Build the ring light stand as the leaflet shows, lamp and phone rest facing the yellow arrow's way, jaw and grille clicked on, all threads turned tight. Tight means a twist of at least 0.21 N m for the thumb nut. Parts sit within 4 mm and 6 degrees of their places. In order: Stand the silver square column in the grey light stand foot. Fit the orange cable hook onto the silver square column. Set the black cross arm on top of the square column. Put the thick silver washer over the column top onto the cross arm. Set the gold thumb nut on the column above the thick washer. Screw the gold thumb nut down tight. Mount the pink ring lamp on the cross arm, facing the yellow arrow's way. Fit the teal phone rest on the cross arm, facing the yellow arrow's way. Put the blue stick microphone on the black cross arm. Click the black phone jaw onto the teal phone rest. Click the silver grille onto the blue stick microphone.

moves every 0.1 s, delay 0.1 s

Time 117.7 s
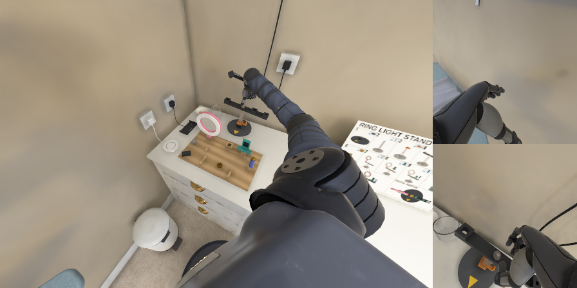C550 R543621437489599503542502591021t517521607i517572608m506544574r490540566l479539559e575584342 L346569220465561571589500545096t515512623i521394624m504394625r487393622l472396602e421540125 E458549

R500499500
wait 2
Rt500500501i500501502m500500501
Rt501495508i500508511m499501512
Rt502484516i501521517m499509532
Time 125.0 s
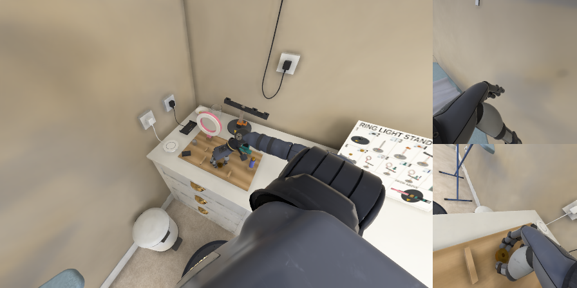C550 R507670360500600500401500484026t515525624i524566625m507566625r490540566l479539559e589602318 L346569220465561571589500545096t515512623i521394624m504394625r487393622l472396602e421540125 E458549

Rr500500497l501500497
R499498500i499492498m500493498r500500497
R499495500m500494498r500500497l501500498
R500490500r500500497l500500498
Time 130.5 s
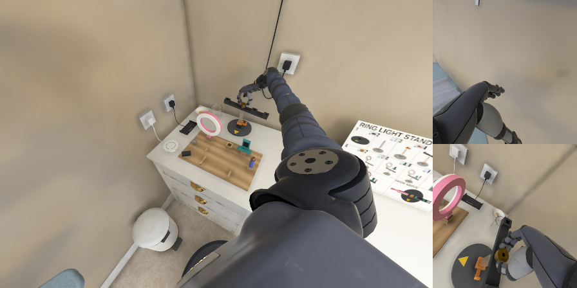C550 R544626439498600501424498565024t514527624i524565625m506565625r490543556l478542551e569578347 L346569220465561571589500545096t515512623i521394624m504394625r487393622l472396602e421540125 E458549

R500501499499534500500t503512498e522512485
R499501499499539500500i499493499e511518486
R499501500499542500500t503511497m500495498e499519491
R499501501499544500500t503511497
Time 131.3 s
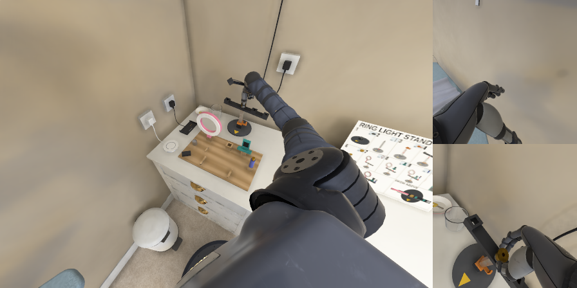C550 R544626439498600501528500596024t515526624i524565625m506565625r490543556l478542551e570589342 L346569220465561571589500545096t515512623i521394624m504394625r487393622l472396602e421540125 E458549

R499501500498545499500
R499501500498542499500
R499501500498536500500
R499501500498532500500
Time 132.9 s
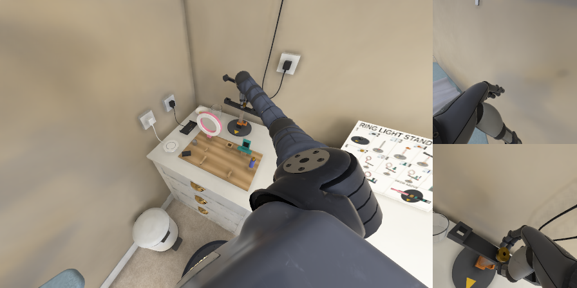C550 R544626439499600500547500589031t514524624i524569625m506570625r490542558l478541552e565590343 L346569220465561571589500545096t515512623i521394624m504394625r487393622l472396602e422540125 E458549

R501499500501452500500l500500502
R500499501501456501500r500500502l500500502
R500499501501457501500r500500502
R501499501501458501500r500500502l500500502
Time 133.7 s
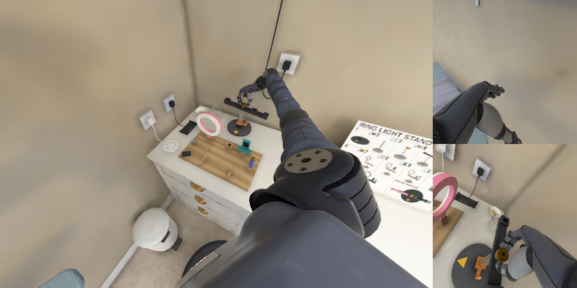C550 R544626439498600501427498568027t515525624i524567625m506567625r490540566l479539559e568581346 L346569220465561571589500545096t515512623i521394624m504394625r487393622l472396602e421540125 E458549

R500500499499511500500t500506499i499498499m500499499r500500498l500500499
R500500500499527500500t501510498i499496499m500497499r500500497l501500497e513522485
R500500500499538500500t501510498m500496499e506531482
R500500500500544500500t501510498i500495499m500494498r500500497l501501497e492534485
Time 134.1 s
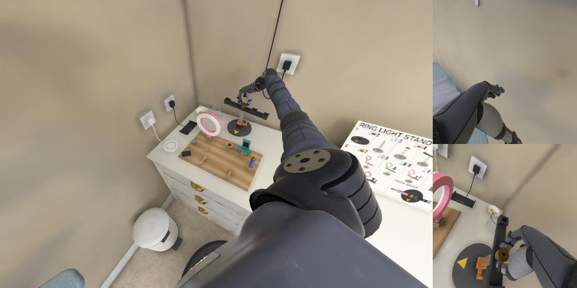C550 R543626439499600500439499579025t515527624i523566625m506567625r490541564l479539558e570585344 L346569220465561571589500545096t515512623i521394624m504394625r487393622l472396602e421540125 E458549

R500500500499548500500m500493498r500500497
R500500500499550500500l500500498e480516498
R500500500499552500500r500500497l500500498
R499500500499554500500t502510498l500500498
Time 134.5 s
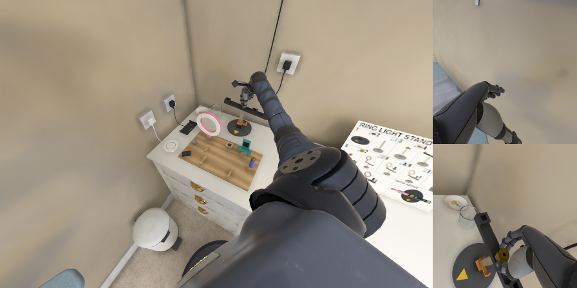C550 R544626439498600500505500600024t514528624i524565625m507567625r490540561l479540555e565596339 L346569220465561571589500545096t515512623i521394624m504394625r487393622l472396602e421540125 E458549

R499501501498555499500
R499500500498550499500r500501497l500501498
R499500500499540499500
R500500500499533499500
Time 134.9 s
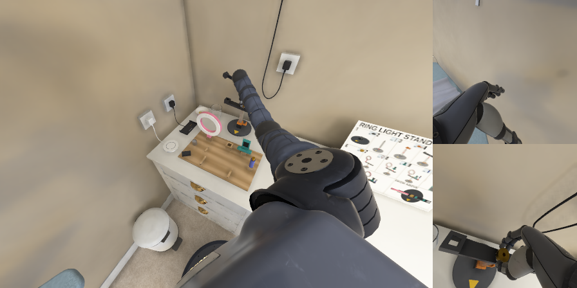C550 R544626439497600501576501565023t515527624i524565625m507567625r490541558l479540553e548593346 L346569220465561571589500545096t515512623i521394624m504394625r487393622l472396602e421540125 E458549

R500500500498531500500
R499500500499524500500t501508498r499501499l500501499
R499500499499515499500t501505499i499498500m500496499
R500500499500503499500t500502500i500499500m500498500r500501500
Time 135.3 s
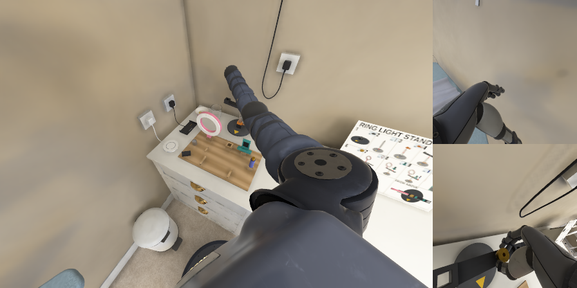C550 R543626439498600501597502525023t515527624i524565625m507567625r490541557l478541551e534577352 L346569220465561571589500545096t515512623i521394624m504394625r487393622l472396602e421540125 E458549

R500500499500492500500t500499500i500501500m500501500r501499501l500499501
R502500500500481500500t500499500i500502500m500502500
R502501500500473500500t500498500i500503500m500503500
R501500499501470500500
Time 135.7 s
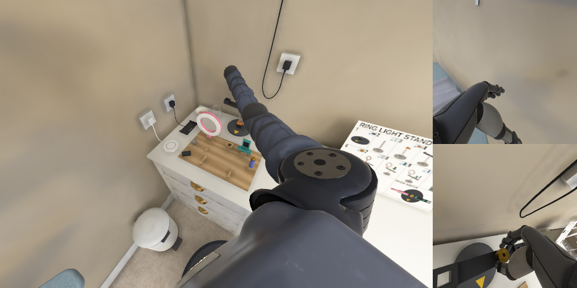C550 R543626439498600500594501535027t515525625i524566625m507568625r491541557l478541552e537582351 L346569220465561571589500545096t515512623i521394624m504394625r487393622l472396602e421540125 E458549

R500499499501465500500
R500500500501455500500t500499500i500501500r500500501l501500501e542522483
R501500500501448500500r500499502
R501500499501446501500i500501500r500498503l501499504
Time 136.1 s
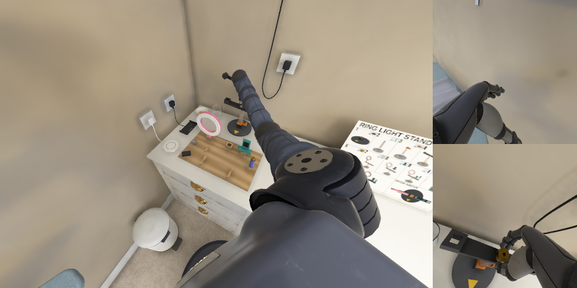C550 R544626439499600500560500580030t515524625i524569625m507570625r491541557l478541552e552595343 L346569220465561571589500545096t515512623i521394624m504394625r487393622l472396602e422540125 E458549

R501500500501447501500r499500505l500499503
R500499501501449501500r499500505
R500499501501451501500l500500502
R500499501501454501500r500500502
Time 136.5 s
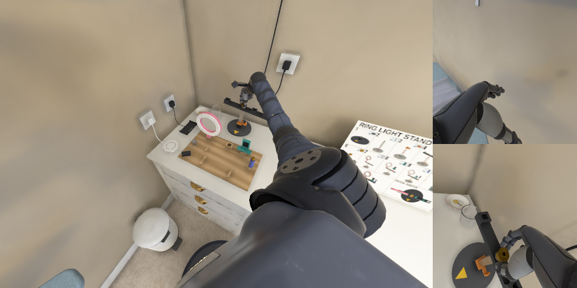C550 R543626439499600500484500599031t515524625i524570625m507570625r490540563l478540556e566595340 L346569220465561571589500545096t515512623i521394624m504394625r487393622l472396602e421540125 E458549

R501500501501457501500t500502500i500498500m500498500r500500502l500499504
R501500500501467501500t500503500i500499500m500499500
R500499500501479501500t500507499i499497500m500497499r500501500l500500501
R500499500500493500500t500504500i500496500m500496500r500501501l501500500
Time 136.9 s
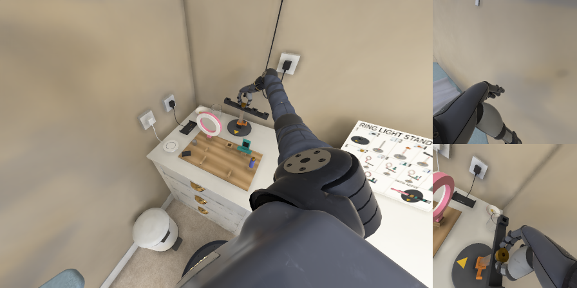C550 R544626439498600501432499574029t515524625i524569625m507569625r490540565l478539559e564585346 L346569220465561571589500545096t515512623i521394624m504394625r487393622l472396602e421540125 E458549

R500500500500506500500t500504499i500498499m500498499
R499500499499522500500t500507498i500497499m500496499r500500498l501500498e508523486
R499500499499537500500t501512497i499496499m499495498e499537481
R500500500499546500500t502511497r500500497l501500497e488537482
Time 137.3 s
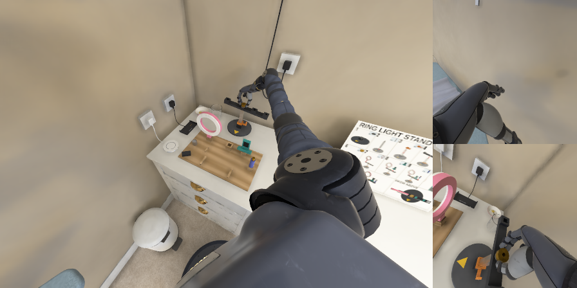C550 R544626439498600500435499576026t515527624i524567625m507568625r490540566l479539559e565587344 L346569220465561571589500545096t515512623i521394624m504394625r487393622l472396602e421540125 E458549

R501500500499550500500t502511497i499495499m500493498r500500497l501500497
R500500500499552500500r500500497
R499500500499553499500r500500497l500500498
R499500500499554499500r500500497l500500498
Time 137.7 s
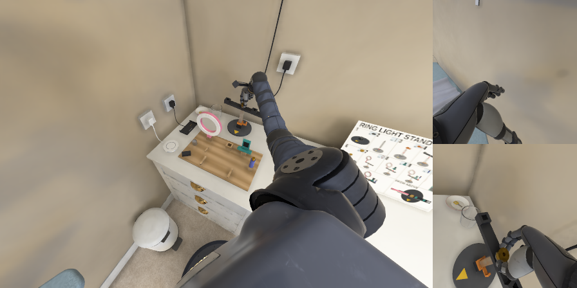C550 R544626439497600500503500600024t515528624i524567625m507568625r490540561l480539555e559599339 L346569220465561571589500545096t515512623i521394624m504394625r487393622l472396602e421540125 E458549

R499500501498555500500
R499500501498551500500m499494498r500501497l500501498
R499500500499541499500
R500500500499534499500
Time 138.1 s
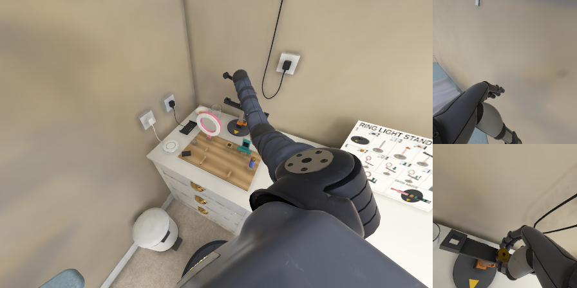C550 R544626439497600501574502567024t515528624i524566625m507568625r491540558l479539553e543595345 L346569220465561571589500545096t515512623i521394624m504394625r487393622l472396602e421540125 E458549

R500500500498531499500r499501499l500501499
R500500500499525500500
R500500500500517500500
R500499499499509500500r500502499l500501499
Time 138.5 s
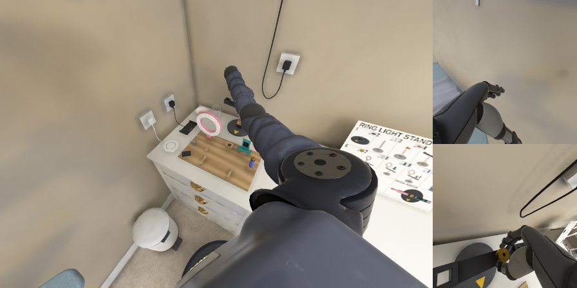C550 R543626439498600501597502526024t515528624i524566625m506567625r490542557l478541551e532578352 L346569220465561571589500545096t515512623i521394624m504394625r487393622l472396602e421540125 E458549

hold
hold
hold
hold
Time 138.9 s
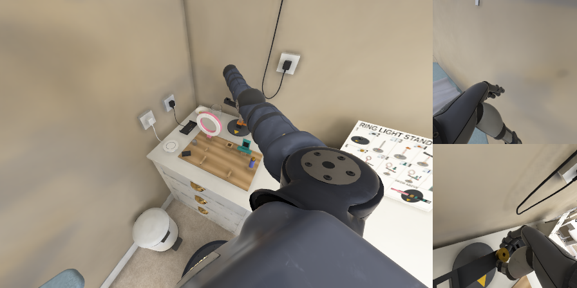C550 R543626439498600500598502518024t515528624i524566625m506567625r490543556l478542550e530568354 L346569220465561571589500545096t515512623i521394624m504394625r487393622l472396602e421540125 E458549

hold
R500500500500495500500t501506499i499497500m500496499
R500500500501488500500t500501500i500499500m500499500
R500500499501480500500t500499500i500501500m500501500
R500500499500473500500t499498500i500503500m500503500
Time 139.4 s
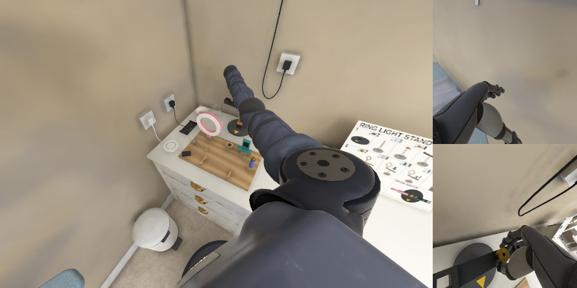C550 R543626439498600501596502527025t516527624i524566625m506568625r490543556l478542550e533578352 L346569220465561571589500545096t515512623i521394624m504394625r487393622l472396602e422540125 E458549

R501500499500469500500i500503500
R501500500501464500500
R500500500501455501500
R501500500501448501500t500499500r500499502l500499501
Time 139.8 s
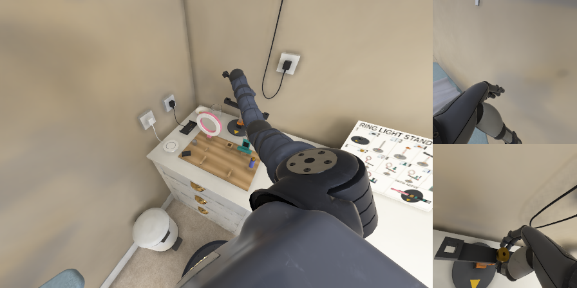C550 R543626439498600500578501562029t516525624i524569625m506570625r490543556l478542550e543595344 L346569220465561571589500545096t515512623i521394624m504394625r487393622l472396602e421540125 E458549

R501500500502446500500i500501500l501497503
R501499500502447501500r500498506l500499504
R500499500501448501500t500499500r500499503l500499503
R500500501501449501500l501500505
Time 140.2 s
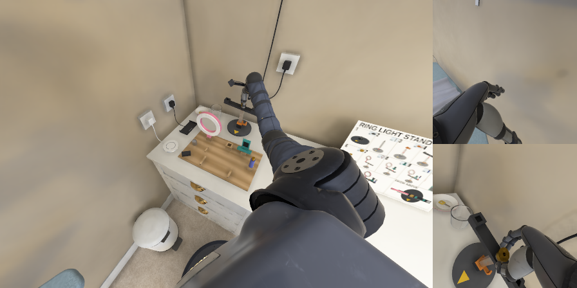C550 R543626439499600500511500599031t515524624i524570625m506570625r490542558l478540552e558600339 L346569220465561571589500545096t515512623i521394624m504394625r487393622l472396602e421540125 E458549

R500500501501452501500r500498503l501499504e511471515
R500499501501457501500t500504500i500496500m500496500r500499506l501500504e505463519
R501499500501469502500i500495500m500495500
R501499500500483502500t500504500m500495500
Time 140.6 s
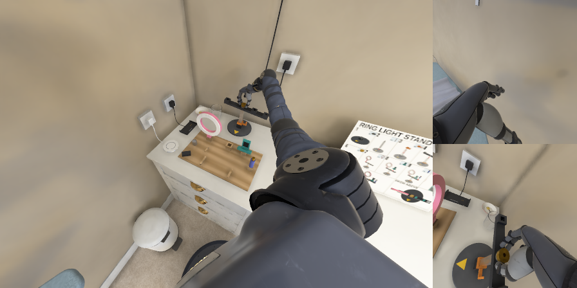C550 R543626439499600500434499575030t515524624i524569625m506570625r490540564l479539558e563588345 L346569220465561571589500545096t515512623i521394624m504394625r487393622l472396602e421540125 E458549

R500500500500497500500t500503499i500500499m500499499r500501500
R500500500500511500500t500508498i499499499m500499499r500500497l500500498
R499500500499526500500t500511497i499497499m500497498e506528484
R500500500499539500500i499496499r500500497l501500497e496536482
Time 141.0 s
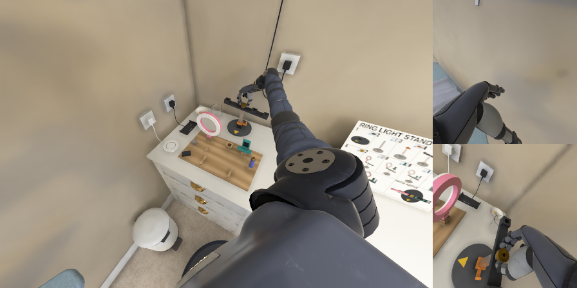C550 R544626439498600501429498570026t515526624i524567625m506568625r490541565l479539559e563586346 L346569220465561571589500545096t515512623i521394624m504394625r487393622l472396602e422540125 E458549

R500500499499546500500t502509498i499494499m500495499r500500497
R500500499499550500500r500500497l501500498e486523489
R499500500499552500500r500500497l500500498
R499500500498553500500r500500497l500500498
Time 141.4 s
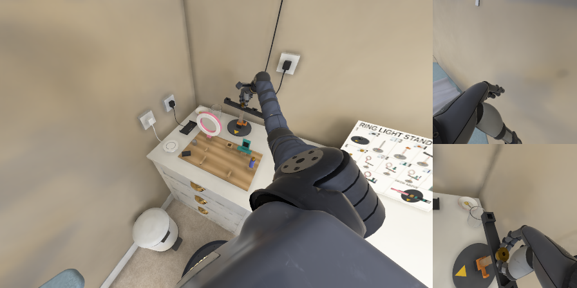C550 R544626439498600500478499597024t514528624i523567625m506567625r490540562l479540556e559599339 L346569220465561571589500545096t515512623i521394624m504394625r487393622l472396602e421540125 E458549

R499500501498554499500
R499500501498555499500r500501497l500501498
R499500500499549499500
R499500500499539499500
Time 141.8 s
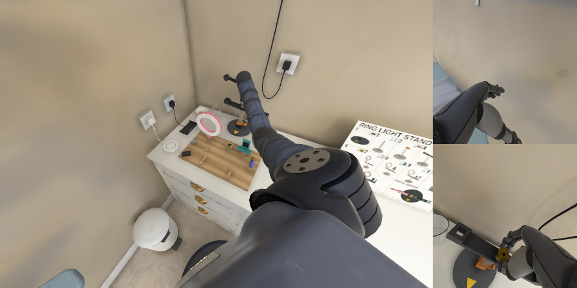C550 R544626439497600501564502577024t515527624i523567625m506567625r490540558l479540553e545597343 L346569220465561571589500545096t515512623i521394624m504394625r487393622l472396602e421540125 E458549

R500500500498533499500r499501499l500501499
R500500500498530499500
R500500500499524500500
R500500500499515500500t502507498i500496499m500497499r500501499
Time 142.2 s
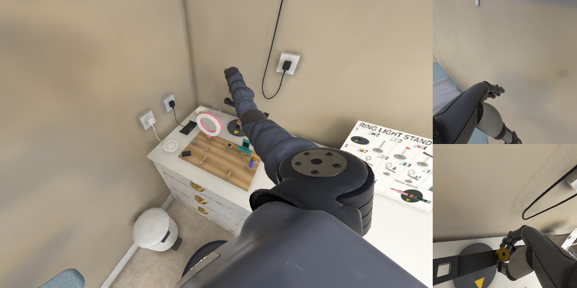C550 R543626439498600501595502532024t515527624i523567625m506567625r490541557l478541552e533582351 L346569220465561571589500545096t515512623i521394624m504394625r487393622l472396602e421540125 E458549

R500499499499502500500t501502500i500499500m500499500r501500500
R500500499500490500500t500499500i500501500m500501500
R501500500501480500500t499498500i500502500m500502500r500499500
R501500499500473500500t499498500i500502500m500503500
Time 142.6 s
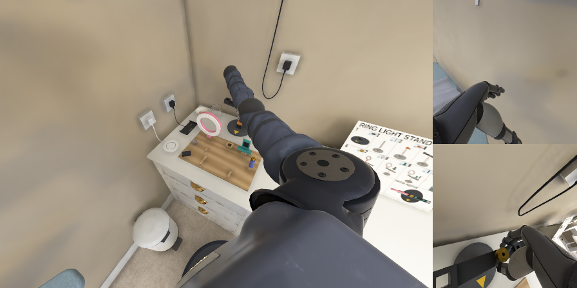C550 R543626439498600500596502527026t515526624i524568625m506567625r491542557l478541552e532578352 L346569220465561571589500545096t515512623i521394624m504394625r487393622l472396602e422540125 E458549

R501500499500470500500m500502500
R500500499501464500500
R500500500501454500500t500499500m500501500r500499502l501498503
R501501500501448501500r500499506
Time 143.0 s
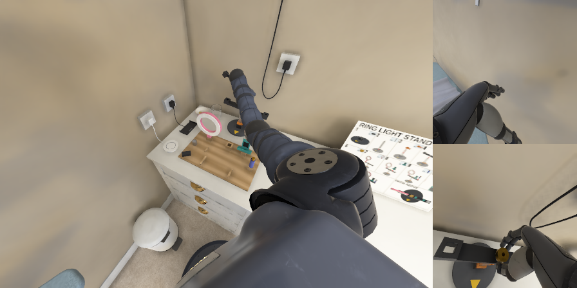C550 R543626439498600500573501568030t514524624i524569625m506569625r490541557l478541552e541595344 L346569220465561571589500545096t515512623i521394624m504394625r487393622l472396602e421540125 E458549

R502500500501446501500i500501500r500499505l500499505
R501500500502446501500l500499504
R500500500502448501500r500500502l500500504
R500500500501450501500r500500502l500500502
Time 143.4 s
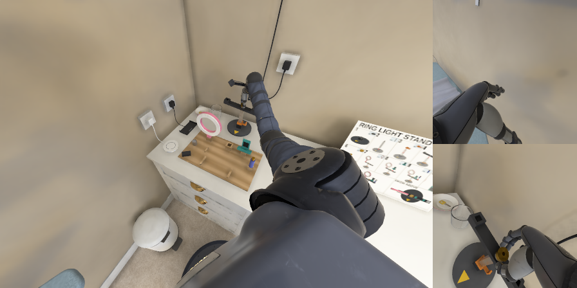C550 R543626439498600500501500600031t514524624i524570625m506570625r490540562l479539557e556600339 L346569220465561571589500545096t515512623i521394624m504394625r487393622l472396602e421540125 E458549

R500499501501452501500r500500502l500500502e515469516
R500499501501457501500t501504500i500496500m500496500r500501503
R502499500501469502500i500495500m500495500e499467517
R500500500500483502500t500504500i500495500
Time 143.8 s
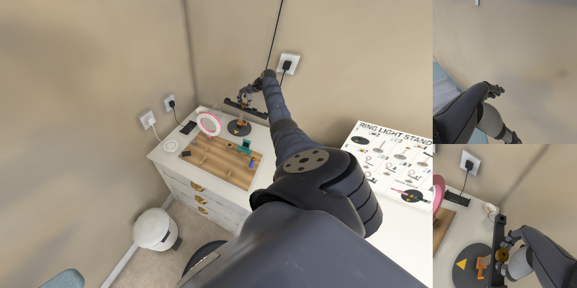C550 R544626439499600500434499575030t515524624i524570625m506569625r490540565l478539559e562588345 L346569220465561571589500545096t515512623i521394624m504394625r487393622l472396602e421540125 E458549

R501500500500498500500i500499499m500499499
R500500499500510500500t500508498i500498499m500498499r500500498l501500498
R499500500499526500500t500512497i499497499m500496498r500500497e505529485
R499500500499539500500t501510497i499496499l501500497e494537482
